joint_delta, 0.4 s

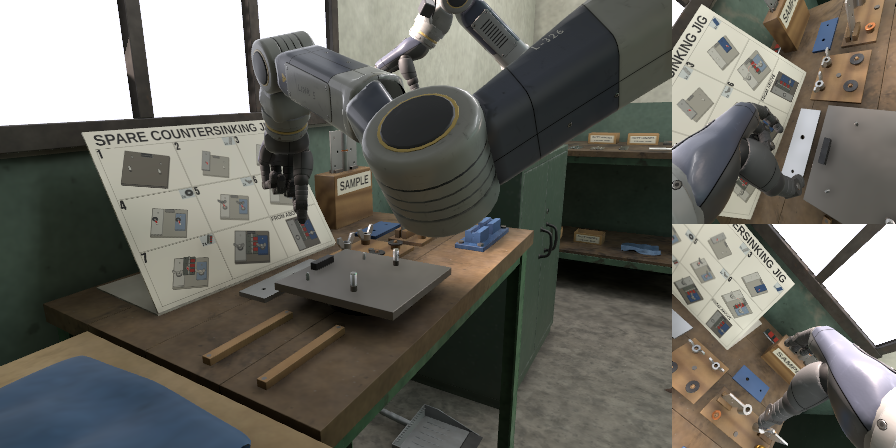R joints 54 75 -54 103 57 -98 32, 516 -266 282, 0 0 -100, 100 0 0, 96, tips 15 -12 123, 21 106 124, 4 106 125, -13 107 122, -28 104 102. L joints 24 63 -60 73 66 -76 -22, 577 63 133, -3 5 -100, -54 84 6, 45, tips 15 -5 123, 16 -86 120, 6 -44 75, -10 -40 66, -21 -39 60. Torso joints 593. Base. Camera 241 707 296, 38 -89 -25, -92 -38 -4

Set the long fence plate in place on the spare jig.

R501500500501501499500500 L351543518155625484045497t499498496i499501498m500501500r500500500l500499500 B500500500
